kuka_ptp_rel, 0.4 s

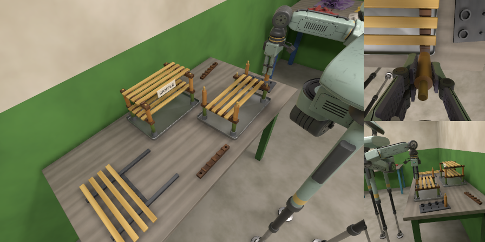R joints 98 107 -70 119 115 -98 16, 543 -217 972, 0 0 -100, 16 -99 0, 20. Torso joints 615. Base. Camera 99 607 1552, 58 -36 -73, -61 -78 -10

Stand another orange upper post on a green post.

PTP_REL {A1 1.73, A2 -1.53, A3 -0.30, A4 1.75, A5 -0.64, A6 0.49, A7 -0.33}
GRIP(0.0)
